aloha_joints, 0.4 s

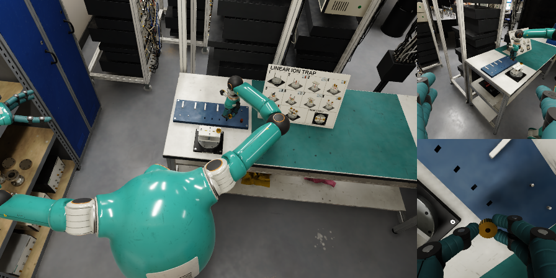R joints 68 89 -62 91 -84 83 -98, 451 -470 85, 0 0 -100, 45 -89 0, 16, tips 0 -17 145, 12 15 146, -12 16 147. L joints 50 70 23 93 -57 93 -113, 419 318 450, 35 -87 -34, -92 -38 2, 126, tips 0 75 145, 12 -74 147, -12 -74 147. Torso joints 477. Base. Camera -393 -2 1272, 51 -22 -83, -32 -95 5
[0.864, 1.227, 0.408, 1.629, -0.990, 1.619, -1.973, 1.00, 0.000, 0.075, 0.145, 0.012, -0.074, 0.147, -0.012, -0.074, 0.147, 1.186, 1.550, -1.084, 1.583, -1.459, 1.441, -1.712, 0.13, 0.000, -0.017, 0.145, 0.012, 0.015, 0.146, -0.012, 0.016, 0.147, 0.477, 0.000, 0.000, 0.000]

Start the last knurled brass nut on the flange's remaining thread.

[0.864, 1.227, 0.408, 1.629, -0.990, 1.619, -1.973, 1.00, 0.000, 0.075, 0.145, 0.012, -0.074, 0.147, -0.012, -0.074, 0.147, 1.246, 1.572, -1.029, 1.826, -1.444, 1.517, -1.761, 0.01, 0.000, -0.009, 0.142, 0.012, 0.010, 0.144, -0.012, 0.008, 0.144, 0.477, 0.000, 0.000, 0.000]
